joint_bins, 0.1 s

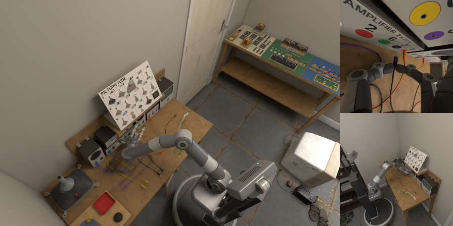R joints -6 47 32 87 -110 88 122, 753 117 46, 52 -61 -60, 1 -69 72, 3, tips 0 -17 160, 30 126 155, 0 9 160, -30 125 156. Torso joints 532. Camera 117 593 1460, 33 -49 -81, -77 -63 7

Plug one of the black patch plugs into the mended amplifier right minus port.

129 128 129 126 130 127 123 0 128 128 128 128 128 128 128 128 128 128 128 128 128
